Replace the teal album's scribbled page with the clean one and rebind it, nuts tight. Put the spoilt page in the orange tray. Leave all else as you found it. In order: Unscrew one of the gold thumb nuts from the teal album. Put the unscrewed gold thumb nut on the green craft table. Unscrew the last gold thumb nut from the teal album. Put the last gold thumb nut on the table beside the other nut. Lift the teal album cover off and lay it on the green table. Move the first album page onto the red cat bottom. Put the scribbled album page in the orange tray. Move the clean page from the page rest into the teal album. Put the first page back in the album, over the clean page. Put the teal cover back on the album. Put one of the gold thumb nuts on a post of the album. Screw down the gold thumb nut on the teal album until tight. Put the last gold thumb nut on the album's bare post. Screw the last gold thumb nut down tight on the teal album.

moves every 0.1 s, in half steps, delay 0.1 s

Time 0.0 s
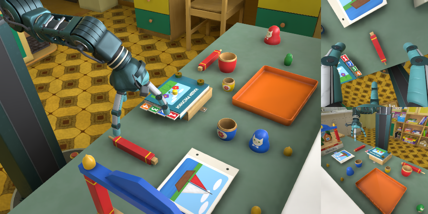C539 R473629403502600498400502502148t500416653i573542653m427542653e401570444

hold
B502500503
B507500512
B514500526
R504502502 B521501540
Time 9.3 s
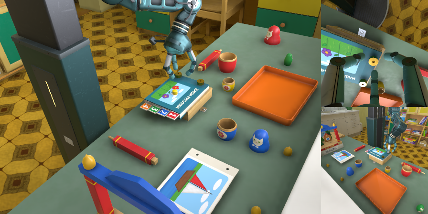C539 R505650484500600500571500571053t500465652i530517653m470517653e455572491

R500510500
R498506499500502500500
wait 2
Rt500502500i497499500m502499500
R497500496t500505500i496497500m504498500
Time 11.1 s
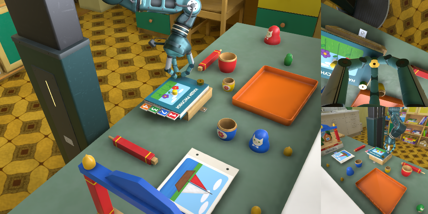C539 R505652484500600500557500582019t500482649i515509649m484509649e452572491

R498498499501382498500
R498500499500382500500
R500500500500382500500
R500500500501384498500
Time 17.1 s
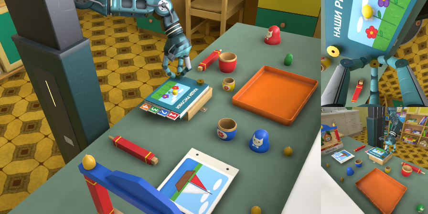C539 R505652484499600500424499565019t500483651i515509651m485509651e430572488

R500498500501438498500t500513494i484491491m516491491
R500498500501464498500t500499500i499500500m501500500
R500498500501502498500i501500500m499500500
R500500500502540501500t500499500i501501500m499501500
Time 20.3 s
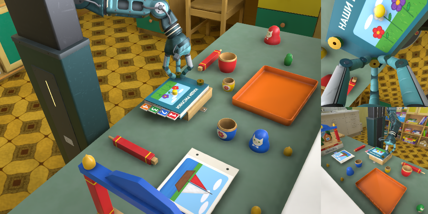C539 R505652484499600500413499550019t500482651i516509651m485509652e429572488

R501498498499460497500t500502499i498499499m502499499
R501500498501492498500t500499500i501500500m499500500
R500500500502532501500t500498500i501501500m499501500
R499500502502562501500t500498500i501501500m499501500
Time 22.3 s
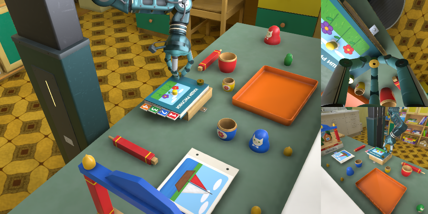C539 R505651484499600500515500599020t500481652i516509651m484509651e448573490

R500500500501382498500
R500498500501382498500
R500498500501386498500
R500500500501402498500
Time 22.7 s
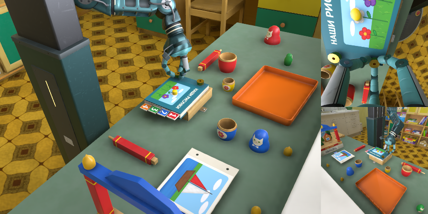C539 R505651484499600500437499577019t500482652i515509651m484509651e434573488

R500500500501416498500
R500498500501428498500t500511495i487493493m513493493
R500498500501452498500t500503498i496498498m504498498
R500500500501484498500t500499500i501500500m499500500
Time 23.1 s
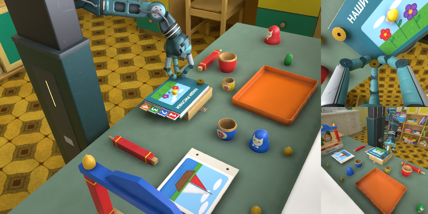C539 R505651484499600500404499529020t500481652i516509651m484509651e426572489

R500500500500526500500t500499500i501501500m499501500
R500500500500558500500t500498500i501501500m499501500
R500500500500576500500t500498500i502501500m498501500
R500500500500592500500t500496500i503502500m497502500
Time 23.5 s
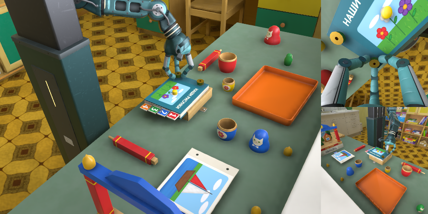C539 R505651484500600500414500551025t500479652i518510651m482510651e427572488

R500500500498608499500
R502500501498616499500t500497500
R502500501499618502500t500498500i502501500m498501500
R502498501499618502500i502501501m498501501
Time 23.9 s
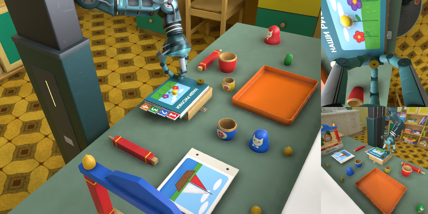C539 R505652484501600500473500596032t500475652i520512651m480512651e436573488

R502498501499618502500t500502500i500500501m501500501
R502500501502618501500t500504501i498499501m503498501
R502500501502612501500i496498500
R500500500501574503500t500504500i496498500m504497500
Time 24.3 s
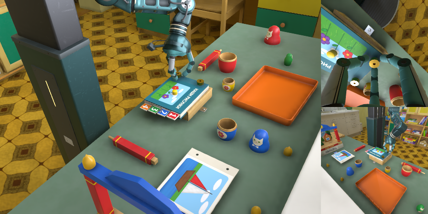C539 R505651484501600500561500579029t500477653i520512652m481511653e453572491

R500498500499526502500t500505500i496498500m504498500
R500500500500464500500t500503499i498499499m503498499
R499500502500414500500t500508497i491495496m509495495
R499500502500386500500t500512494i486492492m515492492
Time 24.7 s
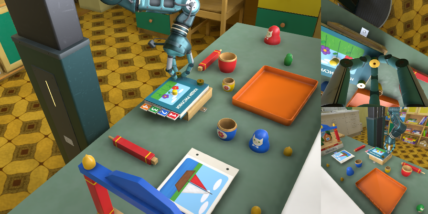C539 R505651484500600500557500582023t500480653i517510652m483510653e454572491

R498500499500382500500t500513494i485491492m516491491
R498500499500380500500t500514493i484491491m517490490
R498500499501382498500t500515493i482490490m519489489
R498498499501382498500t500516492i481489489m520488488
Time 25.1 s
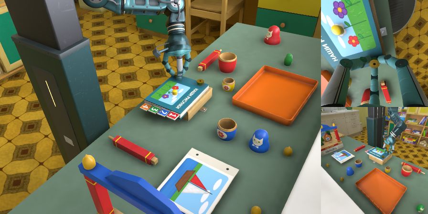C539 R505652484499600500478500597020t500482652i516509651m484509652e442573489

R498498499501384498500
R498500499501398498500
R500500500501412498500
R500498500501424498500t500513494i485491492m516491491
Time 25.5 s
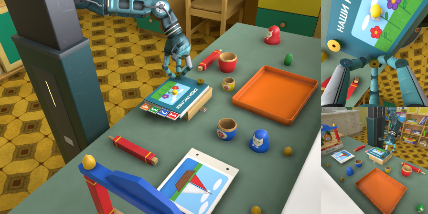C539 R505652484499600500417499555019t500482652i515509651m485509652e429572488

R500498500501448498500t500505498i494497497m506496497
R500498500501476498500t500499500i501500500m499500500
R500500500500516500500t500499500
R500500500500552500500t500498500i501501500m499501500
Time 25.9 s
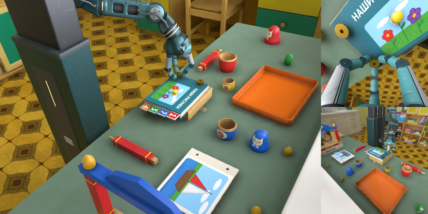C539 R505651484499600500405499532023t500480652i517510652m483510652e426572489

R500500500500574500500t500498500i502501500m498501500
R500500500500590500500t500495500i504503500m495503500
R500500500498606499500t500494500i505503500m495503500
R502500501498614499500t500496500
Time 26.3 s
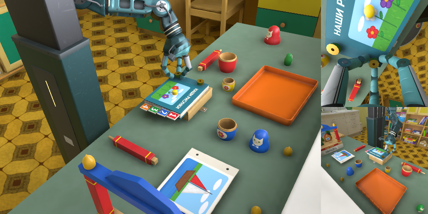C539 R505651484500600500433500574030t500476652i520511652m480511652e430572488

R504500502500618500500
R504500502499618502500
R502498501499618502500t500502500m501500500
R500498500501618503500t500505500i497498500m504498500
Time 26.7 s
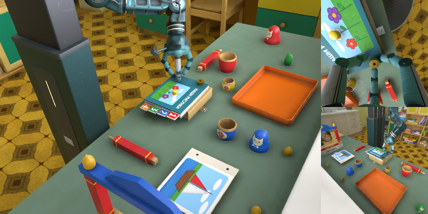C539 R505651484501600499521500598036t500474652i523513652m477513652e447573490

R500500500502616501500i494497500
R500500500499584502500t500505500i497498500m504498500
R500500500499542502500t500505500i497498500m504498500
Ri497498500m504498500
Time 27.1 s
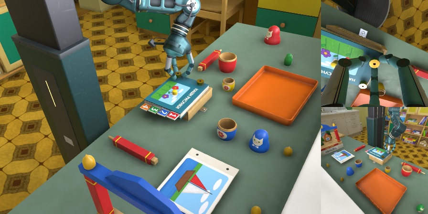C539 R505651484500600499572501569025t500480652i519511652m482511652e456571490

Rt500501500
Rt500504498i496498498m505497498
Rt500510495i490494494m512493493
R500500500500498500500t500516492i483490490m518489489
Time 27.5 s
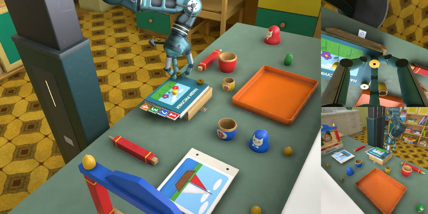C539 R505651484500600499573500569021t500481652i516509651m483510652e456571490

R500500500500464500500t500516492i483490490m519489489
R499498502501418498500m518490490
R499498502501388498500t500511495i488493494m513492493
R498498499500382500500i487493493m514492492
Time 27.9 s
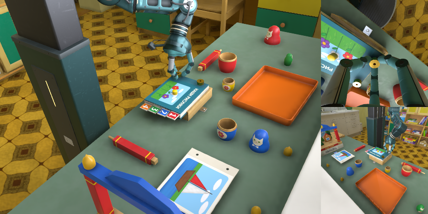C539 R505652484500600500543500590020t500482652i516509651m484509652e452572491

R498498499500382500500t500514494i485491492m516490491
R498500499500382500500t500515493i483490490m518489489
R498500499501382498500t500516492i482490489m519488488
R498500499501382498500
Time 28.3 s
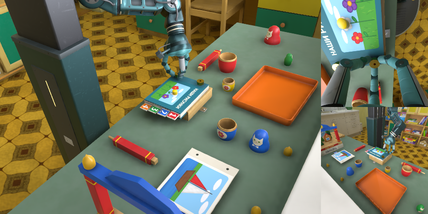C539 R505652484499600500461500592020t500482652i516509651m484509651e439573489

R497498501501396498500
R497498501501412498500
R498500499501422498500t500514493i484491491m517489490
R498498499501442498500t500507497i493496496m508495496
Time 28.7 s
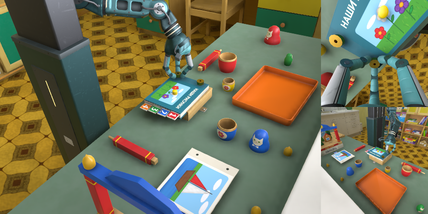C539 R505651484499600500411499545019t500482652i516509651m484509651e428572488

R498498499501470498500t500499500i500500501m500500501
R500500500500510500500t500499500i501501500m499500500
R497500501500546500500t500498500i501501500m499501500
R499500502500568500500i502501499m498501499
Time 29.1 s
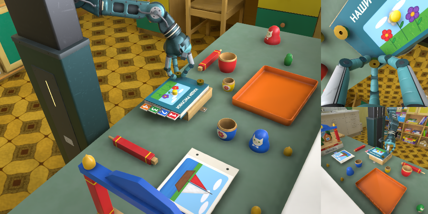C539 R505651484500600500408500540024t500479652i517510651m483510652e426572488

R500500500500586500500t500497500i503502500m497502500
R500500500500604500500t500495500i505503501m496503500
R502500501500616500500t500494500m496502500
R504500502500618500500t500497500m497502500
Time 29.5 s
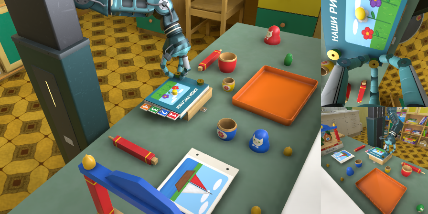C539 R504651484500600500456500590033t500474652i521512652m479512652e435573488

R504500502499618502500
R502500501499618502500
R500500500499618502500t500505500i496498500m503498500
R500500500502618501500
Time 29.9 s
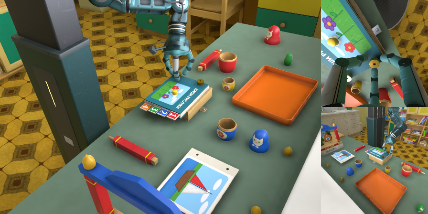C539 R505651484501600500527500596036t500474652i522513652m477513652e446573490

R500498500502592501500t500505500
R500498500501550503500t500505500i496498500m503498500
R499500502499488502500t500504500i496498500m503498500
R501500503500430500500t500503500m503498500
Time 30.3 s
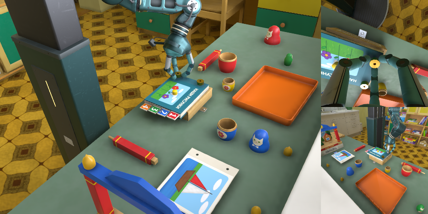C539 R505651483500600500572500570025t500480652i518510652m481511652e455572490

R500500500501394498500t500501500i499500500m500500501
R500500500500382500500t500507497i493496496m506496497
R500500500500382500500t500513494i486492492m514492492
R500500500500382500500t500518490i480488487m521488487
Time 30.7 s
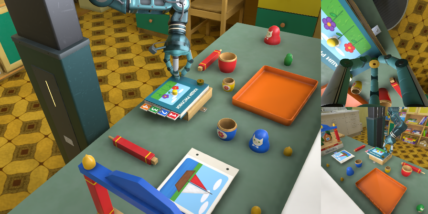C539 R505651484500600500506500600022t500481653i516509652m483510652e446573490

R500500500501382498500i481489489
R500500500501382498500m518489489
R500498500501394498500t500516492m518489489
R497498501501410498500
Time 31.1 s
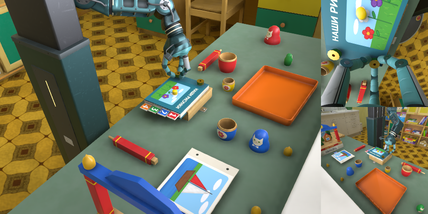C539 R505651484499600500424500566019t500482652i515509651m484509651e430572488

R497500501501420498500
R500500500501438498500t500509496i491494495m510494495
R500498500501464498500t500501500i500500501m500500501
R499498502500500500500t500499500i501500500m499500500
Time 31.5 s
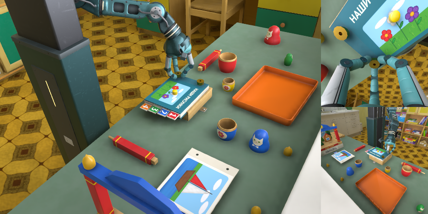C539 R505651484500600500404500529020t500482652i515509651m483510651e426572489

R497500501502540501500t500498500i501501500m499501500
R500502500502566501500i501501499m499501499
R500502500500584500500t500499499i502501499m498501499
R500500500499600502500t500495499i505503500m495503500
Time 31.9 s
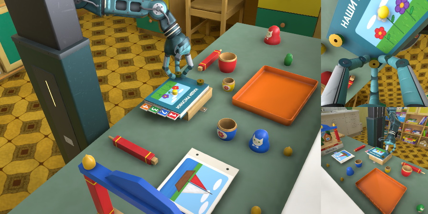C539 R505652484500600500422499562025t500479652i517510651m481511651e429572488

R502498501498612499500t500494500i505503501m495503501
R502500501498618499500m497502501
R502500501499618502500
R502500501501618503500
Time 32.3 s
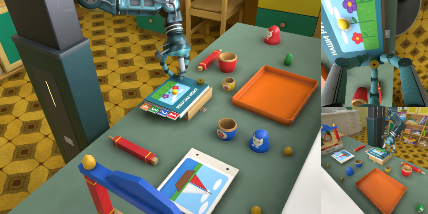C539 R505651484501600500482501598036t500473652i522513652m477513652e438573489

R502500501502618501500t500504500i496498500m503498500
R500500500500618500500t500509500
R500498500499598502500t500504500m504498500
R500498500501558503500t500504500i496498500m504498500
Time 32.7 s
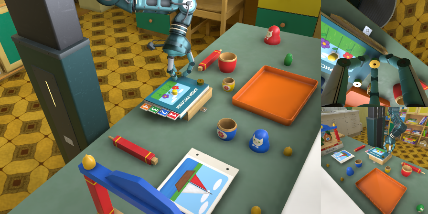C539 R505651484501600499565500576027t500480652i519511652m480512652e454572490

R500500500502502501500t500503500i496498500m504498500
R500500500500440500500m504498500
R499500502500400500500t500502499i496498498m504498498
R499500502500384500500t500507496i490494494m509495495
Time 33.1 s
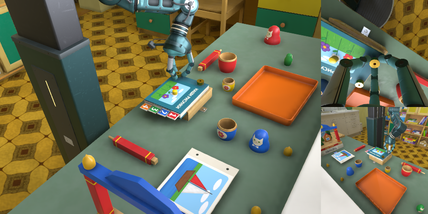C539 R505651484500600500541500591023t500481653i517510653m483510652e450572491

R498500499500382500500t500512494i484491491m515492492
R498500499500382500500t500514493i483490490m517490490
R498500499501382498500t500515493i481489489m519489489
R498500499501382498500
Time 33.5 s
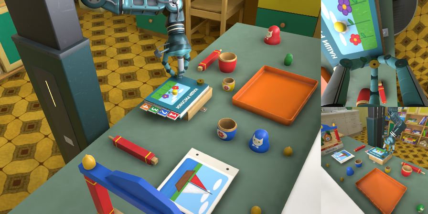C539 R505651484499600500470500595020t500482651i515509651m484509651e440573489

R498498499501390498500i482489489
R498498499501404498500m518489489
R498500499501418498500t500515492
R500500500501434498500t500509496i489493494m511493494
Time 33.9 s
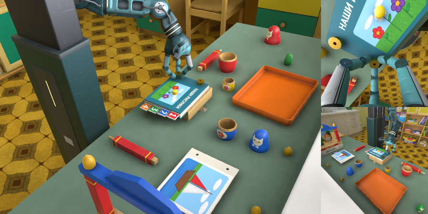C539 R505651484499600500413499550019t500482652i515509651m484509651e429572488

R500498500501458498500t500501499i498499499m502499499
R500498500501492498500t500499500i501500500m499500500
R498500499502532501500t500499500i501501500m499501500
R499500502502562501500t500498500i501501500m499501500
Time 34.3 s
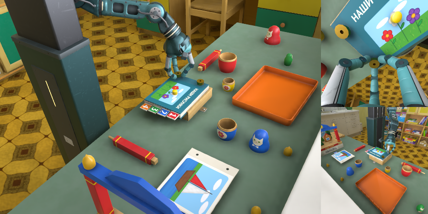C539 R505651484499600500407500536023t500480652i517510652m482510652e426572489

R500500500500580500500t500498500i502501500m498501500
R500500500498598499500t500495500i505503500m496502500
R502500501498610499500t500495500i505503500m496503500
R502500501500616500500
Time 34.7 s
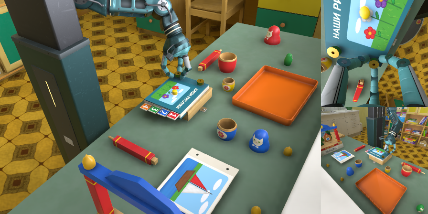C539 R505651484500600500440500580030t500476652i520511652m480512652e431572488

R502500501500618500500i502501501m498501501
R502500501499618502500i501501501
R502500501501618503500t500503501i498499501m502499501
R501500503502618501500t500509500i496498500m504498500
